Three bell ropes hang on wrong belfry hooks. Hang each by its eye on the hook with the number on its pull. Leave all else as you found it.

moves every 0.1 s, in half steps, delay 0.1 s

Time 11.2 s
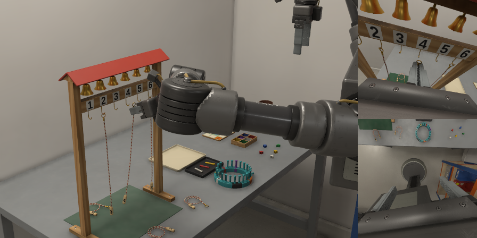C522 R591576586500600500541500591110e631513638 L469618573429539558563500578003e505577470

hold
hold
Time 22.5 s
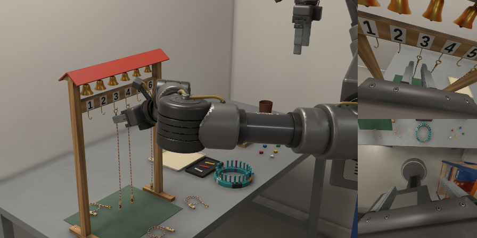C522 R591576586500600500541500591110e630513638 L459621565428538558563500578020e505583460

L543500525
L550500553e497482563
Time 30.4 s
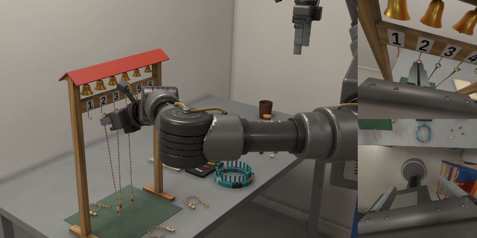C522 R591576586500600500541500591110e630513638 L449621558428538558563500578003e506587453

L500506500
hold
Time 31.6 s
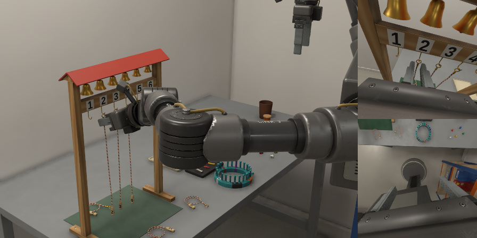C522 R591576586500600500541500591110e630513638 L449621558428538558563500578020e506588453

L504500498
L513504491499500498500
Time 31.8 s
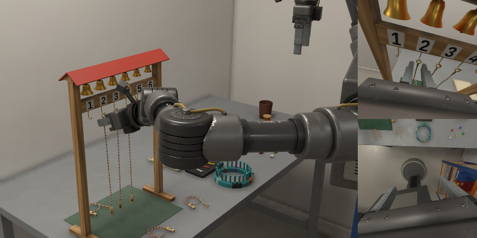C522 R591576586500600500541500591110e630513638 L449621558428538558563500578020e506588453

L527506479
L542502464
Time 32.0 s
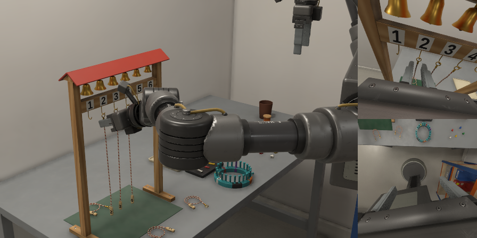C522 R591576586500600500541500591110e630513638 L450621557428538558562500578020e506588452

L555500453500500500540
L562500450500500500540
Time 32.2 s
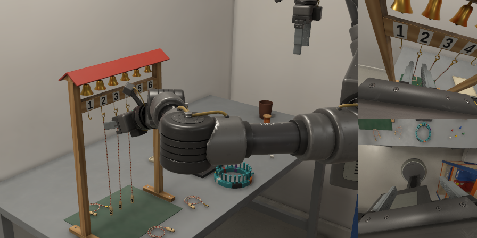C522 R591576586500600500541500591110e630513638 L455622553428538558562500578020e507588449

L557500454500500500540
L541500467500500500540
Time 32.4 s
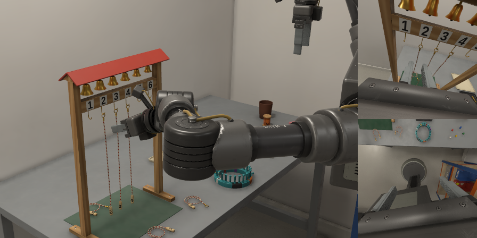C522 R591576586500600500541500591110e630513639 L462622547428538558562500578030e508588443

L524500481499500498540
L510500493499500498540
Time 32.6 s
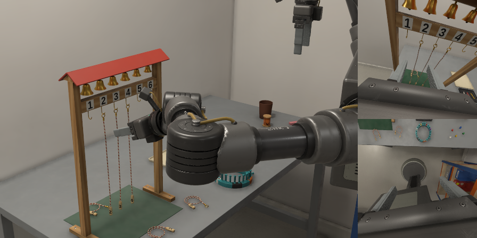C522 R592575586500600500541500591110e630513638 L465622544428538558562500578059e510588439

L503500496500500500540
L500500500500500500530
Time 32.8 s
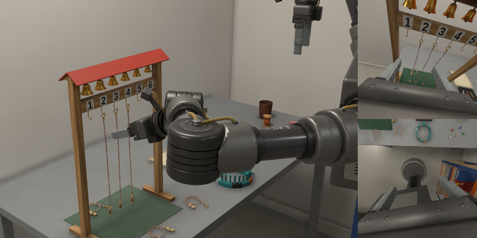C522 R591576586500600500541500591110e630513638 L466622544428539558562500578088e510587439

hold
hold
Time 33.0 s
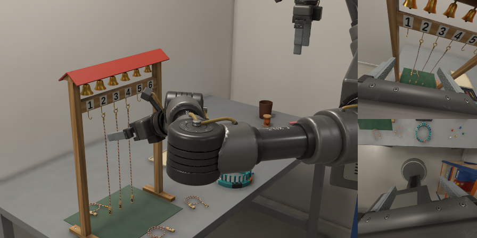C522 R591576586500600500541500591110e630513638 L466622544428539558562500578110e510587438

hold
hold
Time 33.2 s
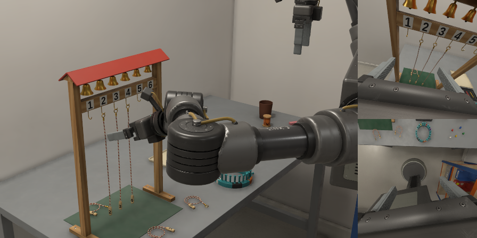C522 R591576586500600500541500591110e630513638 L466622544428539558562500578110e510587439

hold
hold
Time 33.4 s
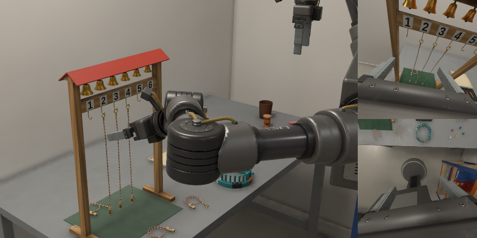C522 R591576586500600500541500591110e630513638 L466622544428539558562500578110e510587439

hold
hold
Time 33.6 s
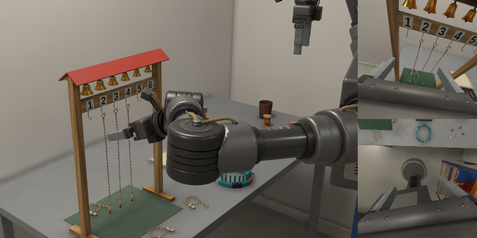C522 R591576586500600500541500591110e630513638 L466622544428539558562500578110e510587439

hold
hold
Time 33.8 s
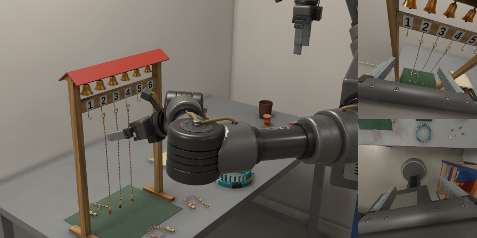C522 R591576586500600500541500591110e630513638 L466622544428539558562500578110e510587439

done
